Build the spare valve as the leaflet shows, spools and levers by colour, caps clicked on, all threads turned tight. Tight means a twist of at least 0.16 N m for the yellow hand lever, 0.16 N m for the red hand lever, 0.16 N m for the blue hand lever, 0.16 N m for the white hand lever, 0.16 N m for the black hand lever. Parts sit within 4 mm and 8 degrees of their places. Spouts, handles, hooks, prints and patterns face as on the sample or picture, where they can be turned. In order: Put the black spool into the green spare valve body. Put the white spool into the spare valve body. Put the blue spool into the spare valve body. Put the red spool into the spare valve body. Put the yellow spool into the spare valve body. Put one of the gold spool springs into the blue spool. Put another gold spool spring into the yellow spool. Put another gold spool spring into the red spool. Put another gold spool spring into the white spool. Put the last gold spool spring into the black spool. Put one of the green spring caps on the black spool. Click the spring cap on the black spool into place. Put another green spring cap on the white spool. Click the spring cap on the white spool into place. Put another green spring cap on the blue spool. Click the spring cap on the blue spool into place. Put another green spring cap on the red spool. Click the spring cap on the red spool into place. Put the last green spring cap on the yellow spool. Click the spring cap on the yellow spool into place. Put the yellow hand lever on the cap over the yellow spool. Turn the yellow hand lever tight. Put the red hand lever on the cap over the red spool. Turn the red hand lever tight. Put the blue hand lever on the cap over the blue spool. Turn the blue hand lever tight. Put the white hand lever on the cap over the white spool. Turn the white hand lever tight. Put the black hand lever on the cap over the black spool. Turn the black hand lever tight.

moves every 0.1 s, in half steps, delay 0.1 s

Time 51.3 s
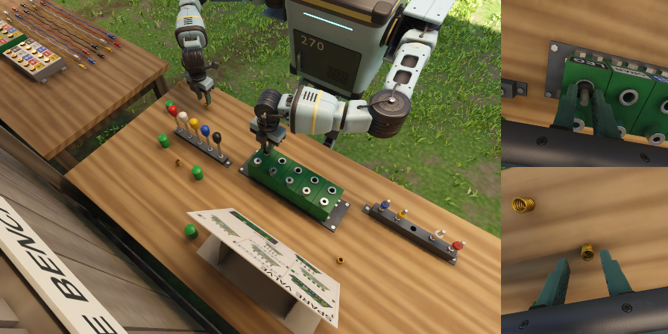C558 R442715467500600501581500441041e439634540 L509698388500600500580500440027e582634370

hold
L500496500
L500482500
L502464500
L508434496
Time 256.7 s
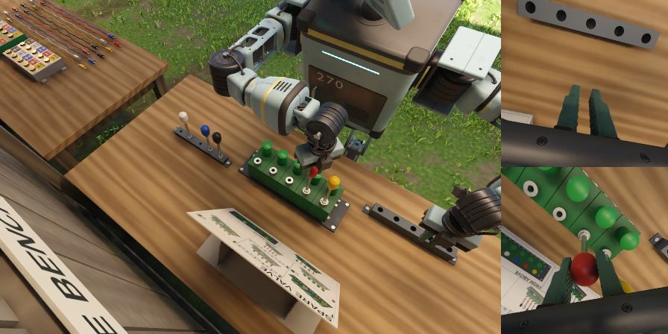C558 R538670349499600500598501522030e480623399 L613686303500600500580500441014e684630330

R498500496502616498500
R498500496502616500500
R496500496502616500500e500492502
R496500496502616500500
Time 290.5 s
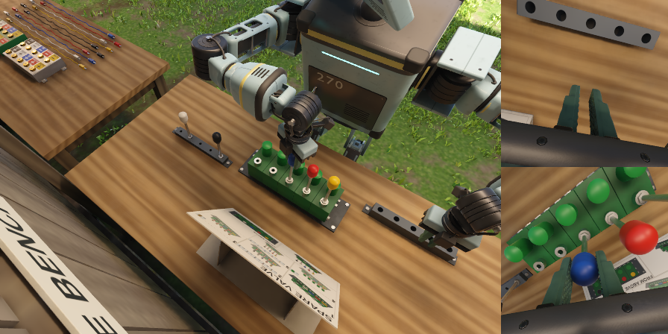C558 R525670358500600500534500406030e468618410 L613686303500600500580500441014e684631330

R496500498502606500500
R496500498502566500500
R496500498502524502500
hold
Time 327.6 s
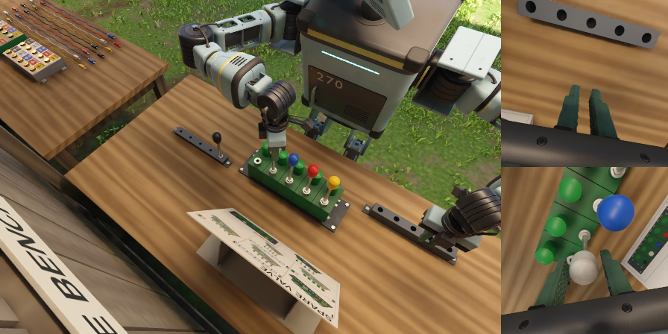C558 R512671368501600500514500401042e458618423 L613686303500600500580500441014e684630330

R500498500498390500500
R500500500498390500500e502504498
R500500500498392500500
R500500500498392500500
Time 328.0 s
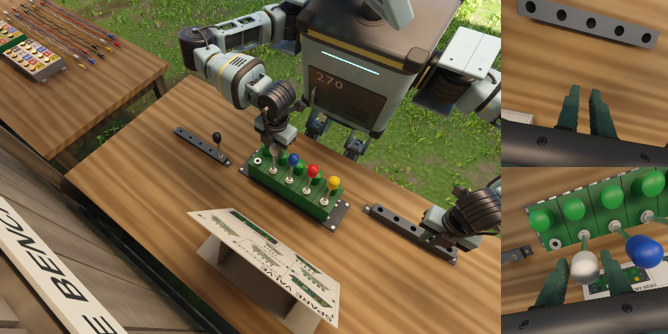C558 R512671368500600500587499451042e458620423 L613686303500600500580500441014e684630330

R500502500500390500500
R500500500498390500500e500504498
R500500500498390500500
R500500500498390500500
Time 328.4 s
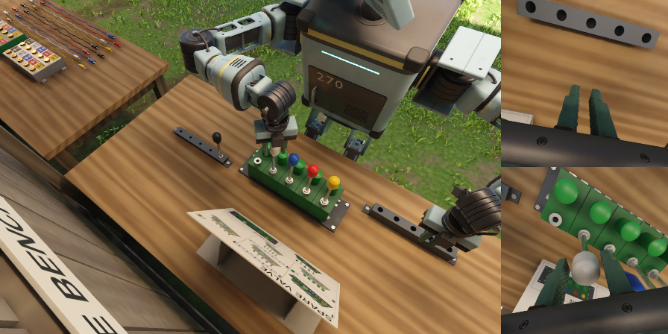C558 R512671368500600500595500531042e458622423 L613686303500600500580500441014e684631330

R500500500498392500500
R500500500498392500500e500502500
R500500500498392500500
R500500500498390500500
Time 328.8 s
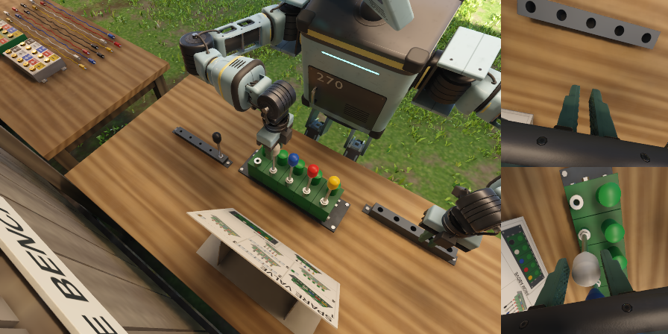C558 R512671368500600500551500586042e458624423 L613686303500600500580500441014e684630330

R500502500498390500500e500504500
R500500500498392500500
R500498500498392500500
R500500500498406500460
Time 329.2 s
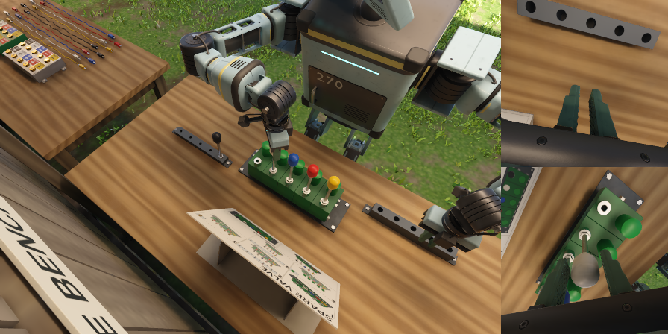C558 R512671368500600500472500596042e458624423 L613686303500600500580500441014e684630330

R500500500500482500460
R500500500502562500468e500492502
R500502502502600500500
R500502500502606500500
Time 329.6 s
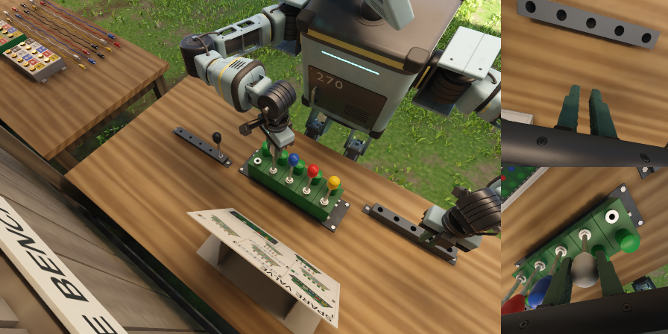C558 R512671368500600500457500590030e458625423 L613686303500600500580500441014e684630330

R500502500504608500500
R500500500504606500500e500490498
R500500500504606500500
R500500498504606500500
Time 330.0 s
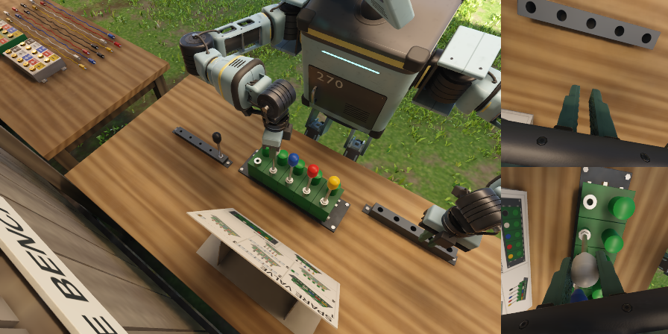C558 R512671368500600499535501594030e458624423 L613686303500600500580500441014e684630330

R500500498504608498500
R500500498504608498500e502490500
R500500496504608498500
R498500496502608498500
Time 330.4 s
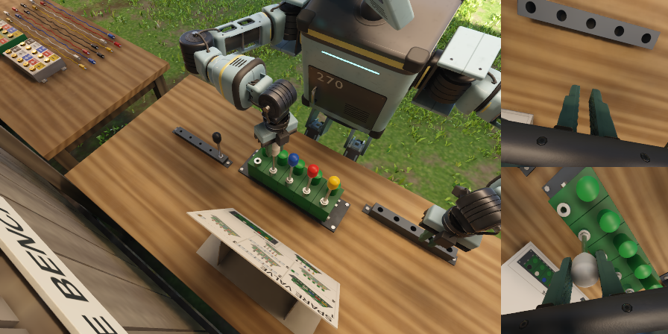C558 R512671368499600500595501530030e458622423 L613686303500600500580500441014e684630330

R498500496500608498500
R498500496500608500500e498490502
R498500496502608500500
R496500496502606500500
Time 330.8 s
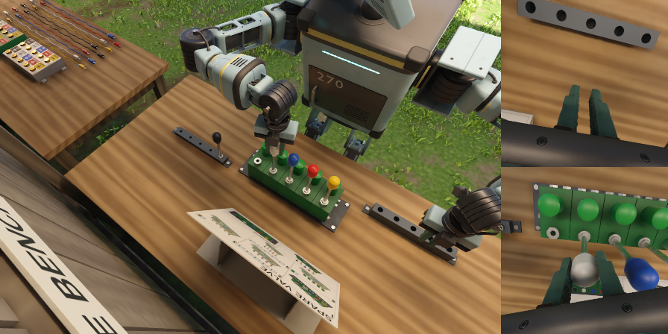C558 R512671368500600500592500461030e458621423 L613686303500600500580500441014e684630330

R496500496502606500500e500488504
R496500496502608502500
R494500498502610502500
R496500498502604502500
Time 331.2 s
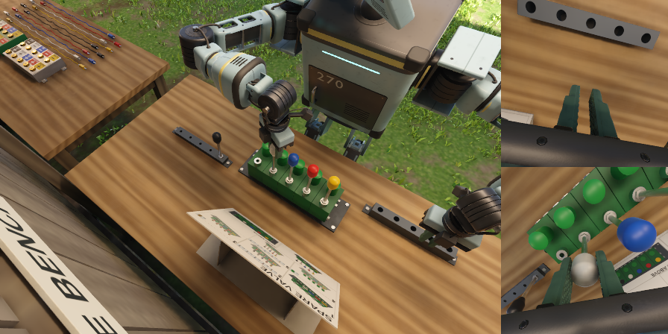C558 R512671368501600500537500407031e458619423 L613686303500600500580500441014e684630330

R498500500500566500500
hold
R500500498500506500500
hold
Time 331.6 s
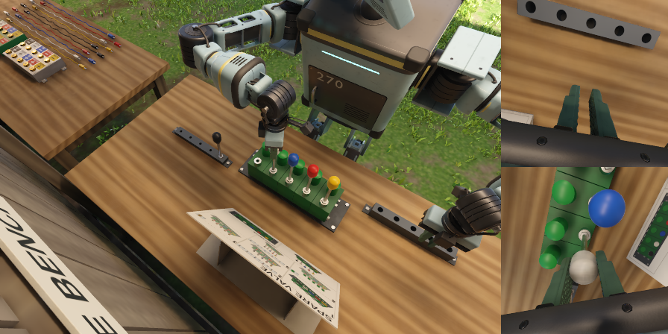C558 R512671368500600500489500401030e458618423 L613686303500600500580500441014e684630330

R502500498500502500512
hold
hold
R500500500
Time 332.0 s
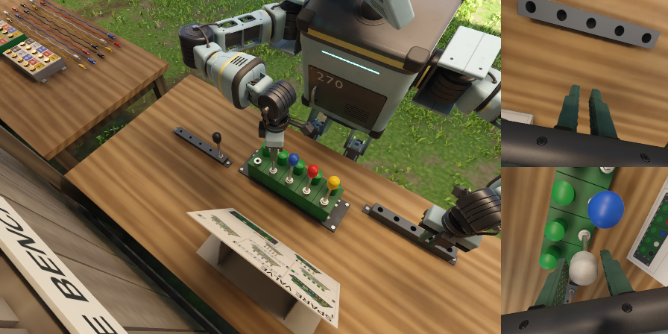C558 R512671368500600500489500401042e458618423 L613686303500600500580500441014e684630330

R500498502
R500484502
R498464500e502476502
R498436500e504460504
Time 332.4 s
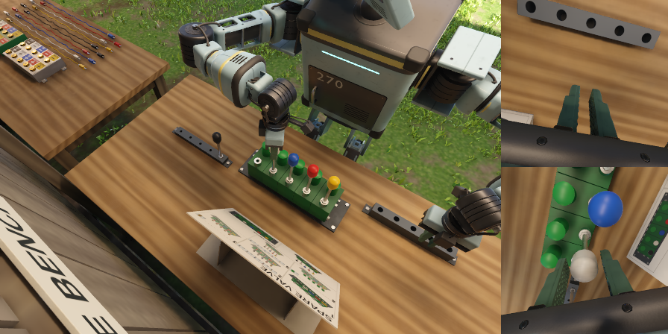C558 R512668368500600500489500401042e458618423 L613686303500600500580500441014e684630330

R494416504500498500500e504456508
R480422512500482500500e496466520
R464450521500464500500e485484532
R454482527500442500500
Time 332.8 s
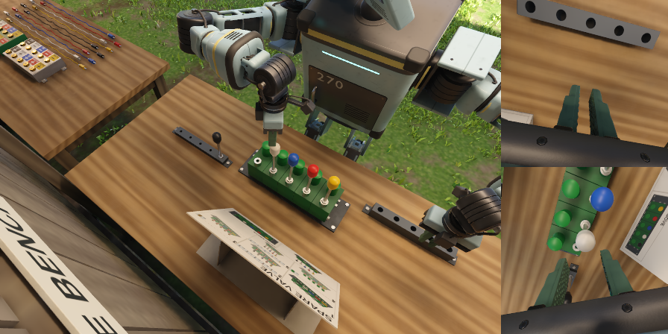C558 R509653370500600500498500400042e458609426 L613686303500600500580500441014e684630330

R447510531500426500500
R443532535500420500500
R439544537498420500500
R437548539498420500500
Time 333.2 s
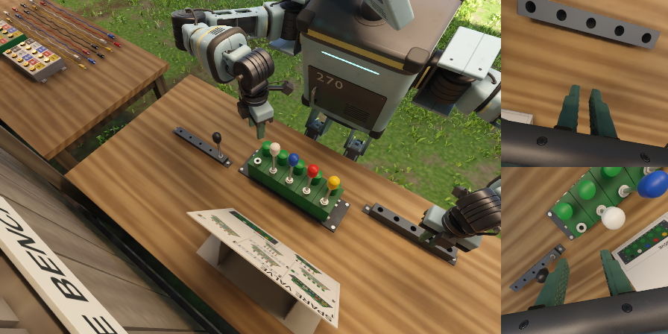C558 R495657378500600500557500418042e450617439 L613686303500600500580500441014e684630330

R437548539500418500504e477532566
R435548539500418502500e481528568
R435548539498420502500e485528568
R437550539500420500500e487528566
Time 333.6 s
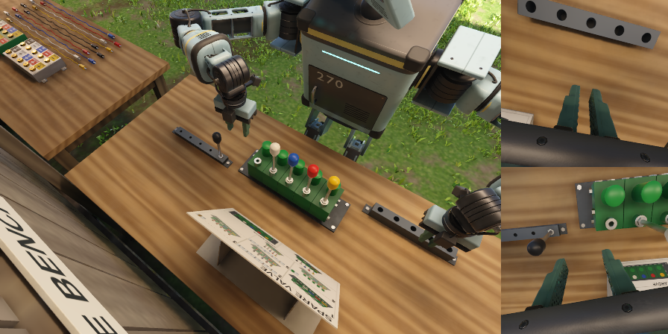C558 R483666385500600500591500458046e447622450 L613686303500600500580500441014e684630330

R437548539500418500500
R439544537498420500500
R441540535498426500500
R456532527500444502500
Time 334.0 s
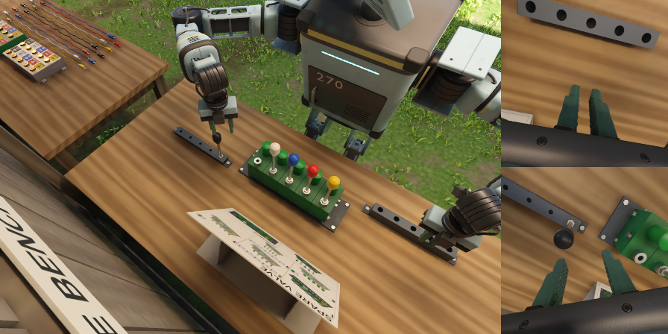C558 R470677394501600500599499516046e445628465 L613686303500600500580500441014e684630330

R472522518500462502500
R486510508
R496502502500494500500
hold
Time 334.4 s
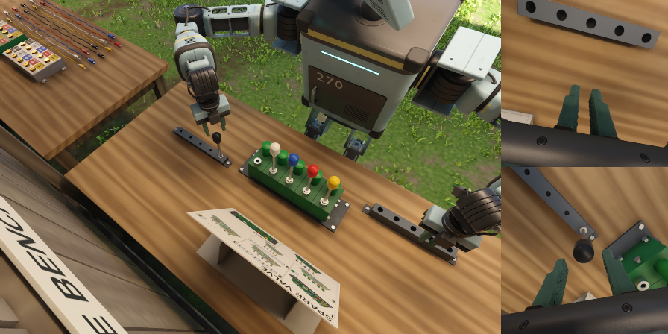C558 R464681397500600500592500540046e445630471 L613686303500600500580500441014e684630330

hold
R500512500
R500524500
R498540500
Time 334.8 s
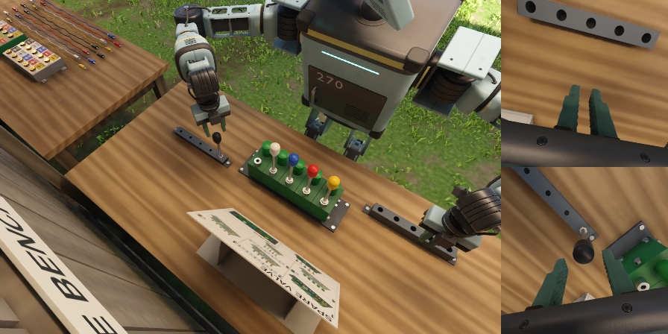C558 R464683397500600500592500540046e445631471 L613686303500600500580500441014e684630330

R498550500e500510502
R500544500
R500528500500502500460
R500514500500502500460
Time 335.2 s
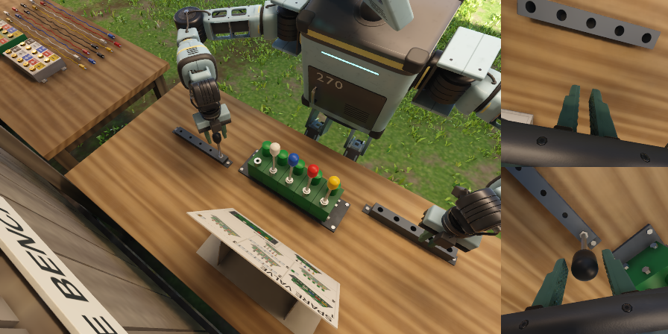C558 R464692397500600500592500539042e445633471 L613686303500600500580500441014e684631330

R500506500500500500460
R500500500500500500470
R500498500
R500482500
R500460498
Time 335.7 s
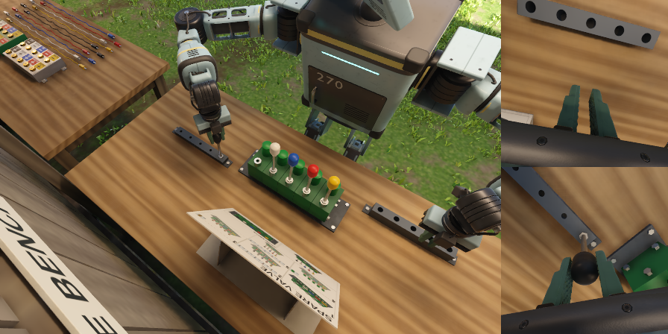C558 R464692397500600500592499539030e445634471 L613686303500600500580500441014e684631330

R504428496
R512406492500496500500
R524408486500486500500
R534428481500472500500
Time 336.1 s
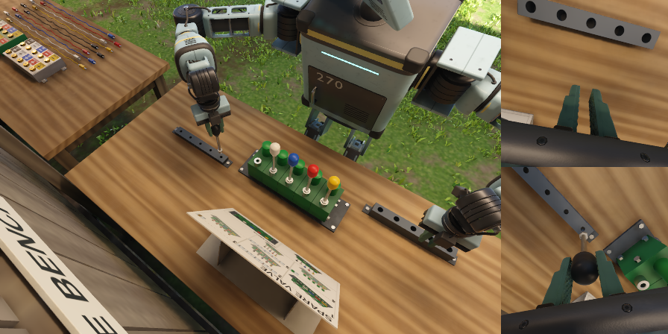C558 R466676396500600500591500541030e445628468 L613686303500600500580500441014e684630330

R532454483498448500500e503478468
R522474486498426500500e502484478
R520486488500416500500
R520490488500414500500
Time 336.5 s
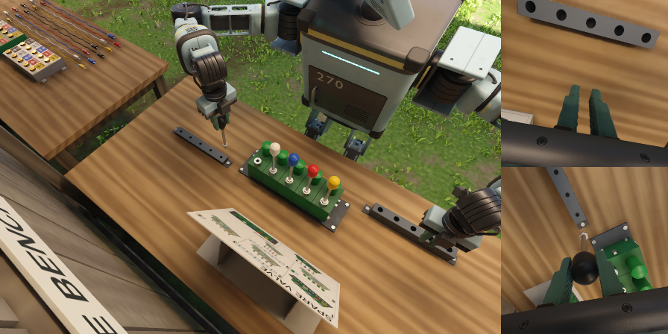C558 R471667393500600500571500571030e445625464 L613686303500600500580500441014e684630330

R524490486498414500500
R526490486498414500500
R526494486498416500500e502496476
R526496484500414500500e502494474
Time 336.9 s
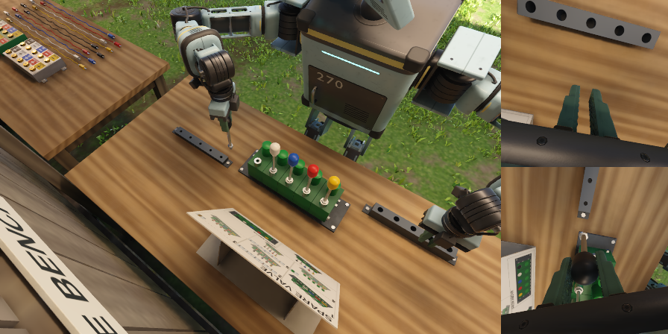C558 R476665390500600500514500599030e445625459 L613686303500600500580500441014e684630330

R528496484500414500500e504498470
R530496482498416500500e507502468
R532500483498416498500e506504470
R534500483498414498500e507502468
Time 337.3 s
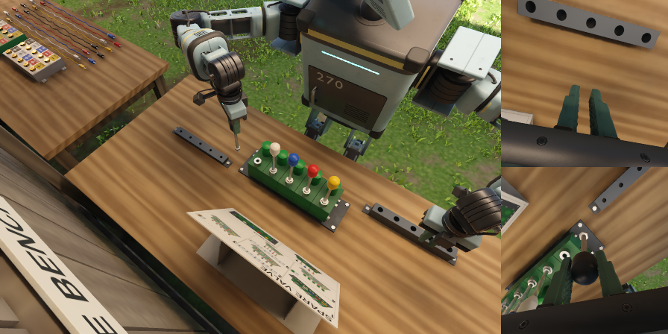C558 R482664386500600500451500587030e446625453 L613686303500600500580500441014e684630330

R532500483498414500500e509502466
R532502483498414500500e509504466
R532500481498414500500e511502464
R532502483500414500500e511504464
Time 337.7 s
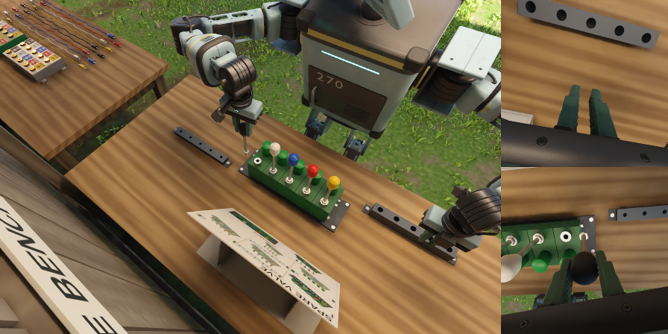C558 R490664382500600500406500533030e448625444 L613686303500600500580500441014e684630330

R532500483498416500500e513504464
R530502484498422500500e513504468
R524500486500438500500e510502474
R514498490500460500500e506500484
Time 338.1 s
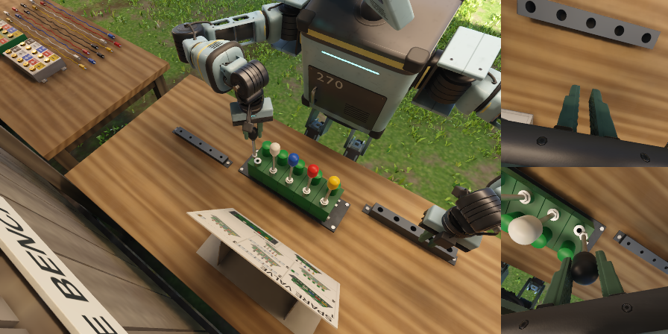C558 R497665378500600500404500473030e451626437 L613686303500600500580500441014e684630330

R508500496500480500500
hold
hold
hold
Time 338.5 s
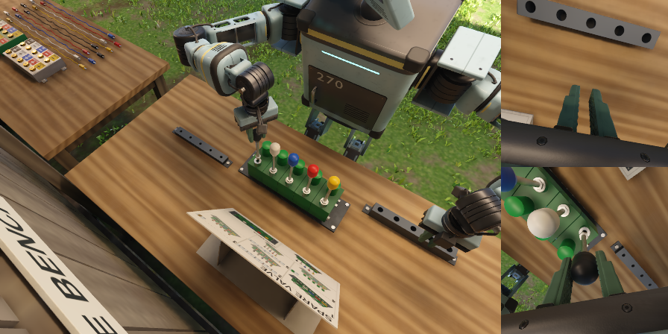C558 R499665377500600500408500460030e451626436 L613686303500600500580500441014e684630330

R498504500
R496510500498500498500
R496514500
R498514500
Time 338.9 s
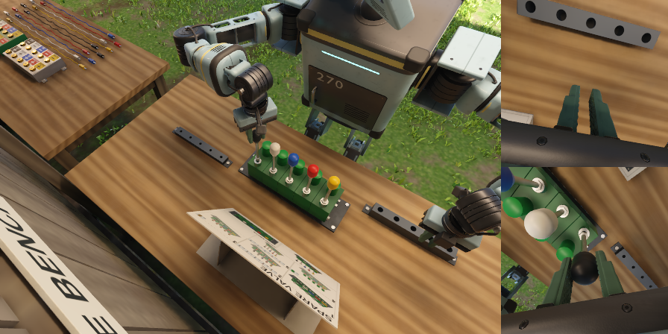C558 R498667377501600499408500460030e451628437 L613686303500600500580500441014e684630330

R500514500
R500512500
hold
R492500498500510502500
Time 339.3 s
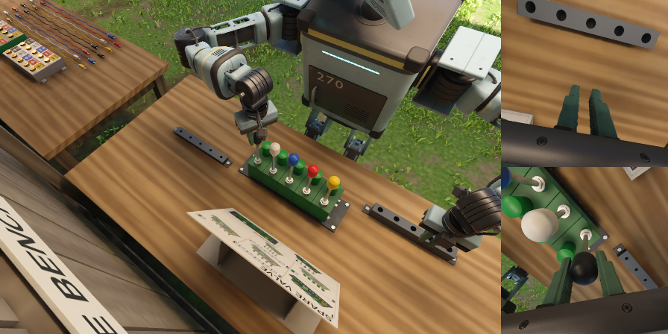C558 R499669378501600500408501460030e451629437 L613686303500600500580500441014e684630330

R492500498500546502500
R492500498502588502500
R492500498502608502500e500492500
R492500498502610502500e498490502
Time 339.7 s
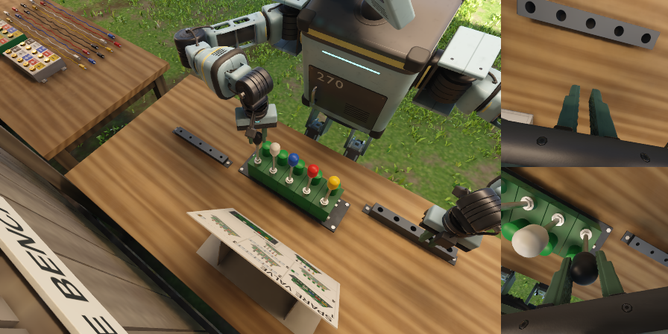C558 R499669378501600500400501502030e451629437 L613686303500600500580500441014e684630330

R492500498502610502500e500492500
R490500498504612502500e500494502
R490500498504612502500e500492502
R490500498504612502500e500492500
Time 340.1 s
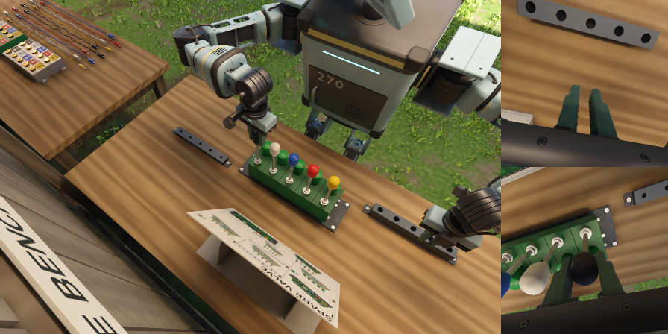C558 R499669378502600499433502574030e450628437 L613686303500600500580500441014e684630330

R492500500504610502500e500494500
R492500500504612502500e500492498
R492500500506610502500e500492498
R492500500506610502500e502494496
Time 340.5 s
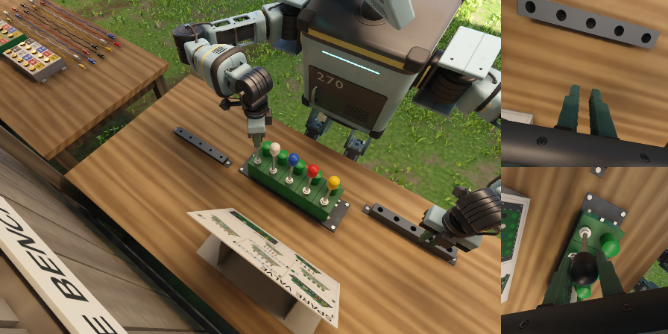C558 R499669378501600498508502600030e450627438 L613686303500600500580500441014e684630330

R492500500506612502500e502492498
R494500500504610500500e500492498
R494500500504610500500
R494500500504612498500
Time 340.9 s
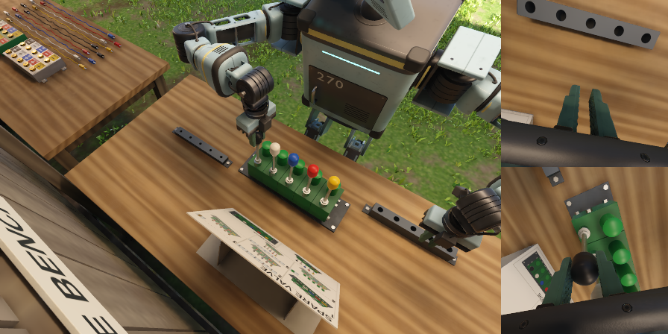C558 R499669378500600498584501554030e450625437 L613686303500600500580500441014e684631330

R494500500504612498500
R496500500504612498500e500490502
R496500500504612498500
R496500500502610498500
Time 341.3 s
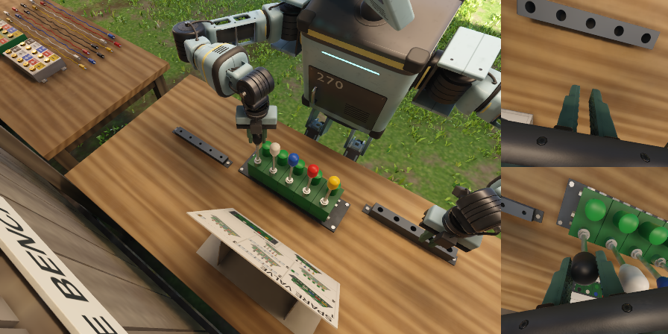C558 R499669378500600500597500475030e450624437 L613686303500600500580500441014e684630330

R496500500502610500500
R496500498502610500500e500492502
R496500498502610500500
R496500498502610500500
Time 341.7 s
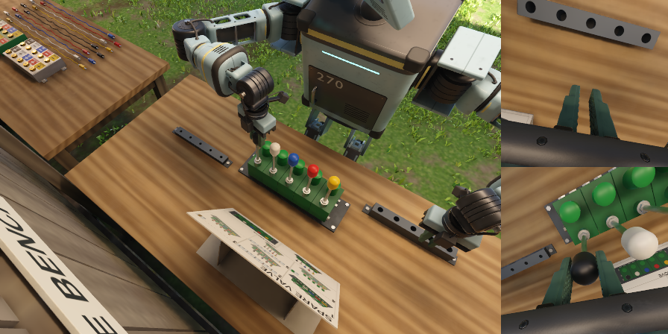C558 R499669378501600500557499418030e450623437 L613686303500600500580500441014e684630330

R496500498502612500500e500490500
R496500498504612500500
R496500498504610500500
R496500498504604500500
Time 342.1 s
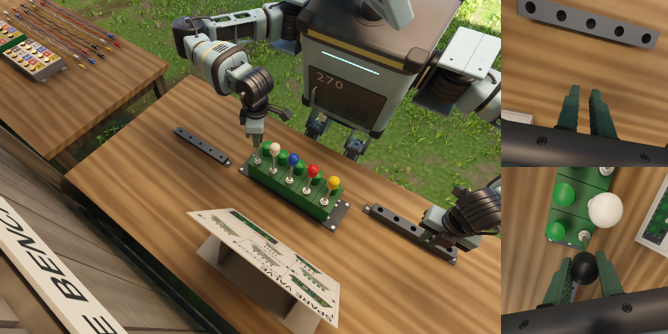C558 R499669378501600499479499402030e450622438 L613686303500600500580500441014e684631330

R496500498504566500500
hold
R498500498502504500500
hold
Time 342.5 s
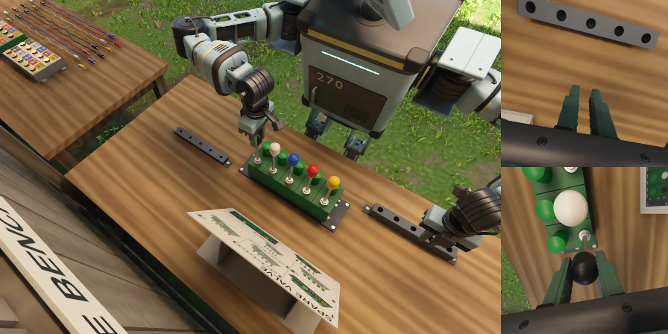C558 R499669378500600499444499417030e450621438 L613686303500600500580500441014e684631330

hold
R496502498500454500512e502496500
R496502498500404500500
R498502498500386500500
R500502500498384500500
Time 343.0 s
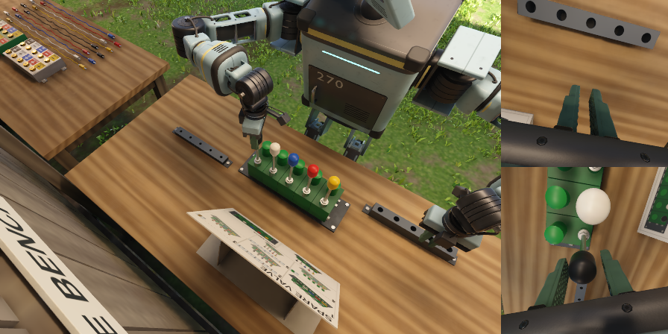C558 R499670377500600500486500401042e451621438 L613686303500600500580500441014e684630330

R500498500498386500500e500504498
R500498502498384502500
R502500500498384500500
R500500500498384500500e500504500
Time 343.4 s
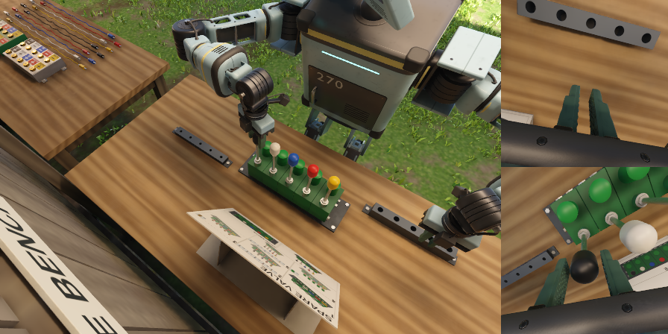C558 R499669378500600499566500425042e450623437 L613686303500600500580500441014e684630330

R500500500498384500500
R500500500498386500500
R500502500498384500500
R500500500498384500500e500502500
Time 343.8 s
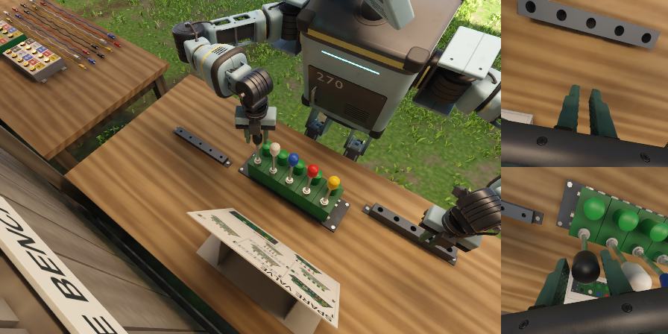C558 R499670377501600500599500514042e450625437 L613686303500600500580500441014e684630330

R500500500498386500500
R500500500498384502500
R500500500498382502500
R500500500498382500500e500502500
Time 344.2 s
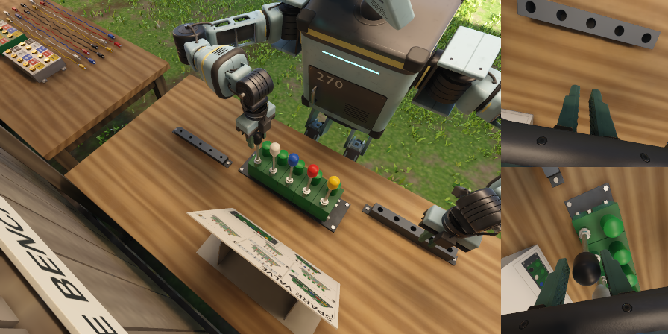C558 R499670377500600500563500578042e451626437 L613686303500600500580500441014e684630330

R500500500498386500500
R498500500498386500500
R500500500498384500500
R500500500498384500500e500500500
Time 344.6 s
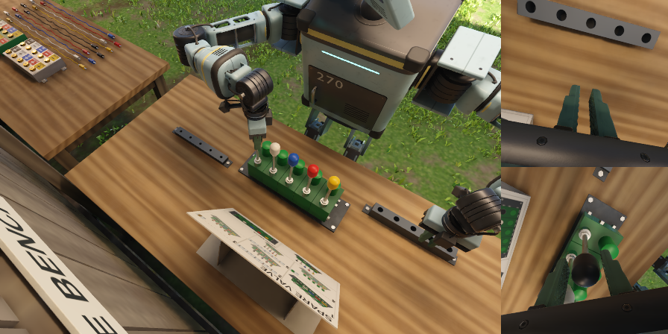C558 R499669377500600500470501595042e451628437 L613686303500600500580500441014e684630330

R500500502498386500500
R500500502498384500500
R500500500498386500500
R500502500498402500460e500500500
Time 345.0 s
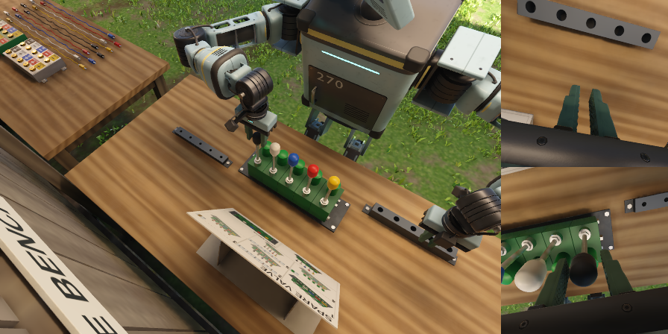C558 R499670378500600500408500539042e451629437 L613686303500600500580500441014e684630330

R500500500500480500460
R500500500500566500462
R496498500502606500500
R496498500502614500500
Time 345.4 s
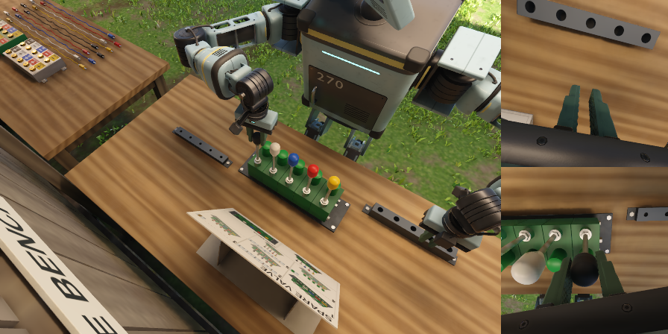C558 R499670378501600499414501552030e451628437 L613686303500600500580500441014e684630330

R496498500502616502500e500490500
R496498500504616502500
R496498500504614500500
R496498500504614500500e500490500
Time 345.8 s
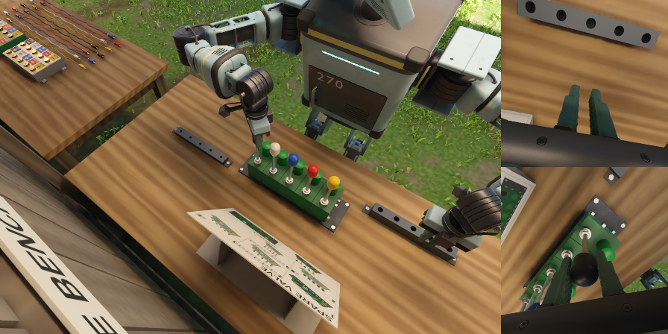C558 R499670378501600499483502598030e450627437 L613686303500600500580500441014e684630330

R498500500504616500500
R498500500506616500500
R496500500506616500500
R496498498506616498500e502490496
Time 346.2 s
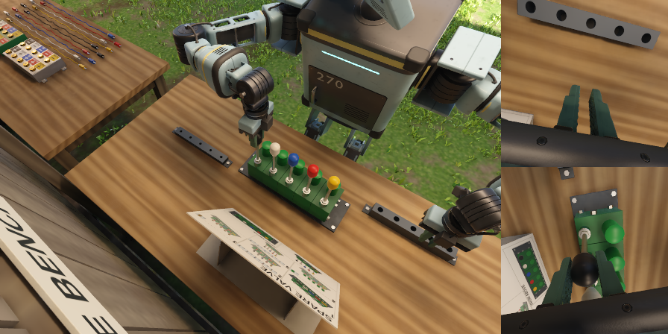C558 R499670378500600498562501578030e450626437 L613686303500600500580500441014e684630330

R496498498504616498500
R496498498502614498500
R496498498502614498500e500492502
R496498498502616498500
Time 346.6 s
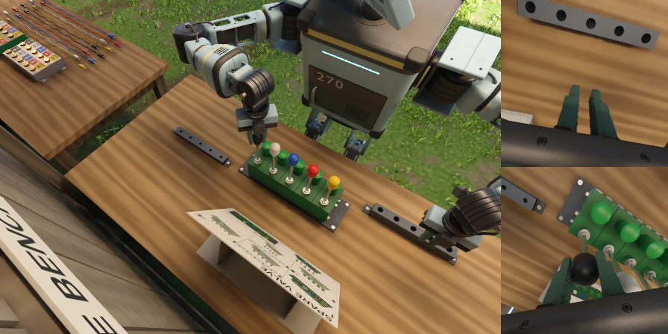C558 R499670378499600499600501504030e450625437 L613686303500600500580500441014e684630330

R496498498502616498500
R496498498500614498500e500490504
R496498498500614500500
R496498498502614500500
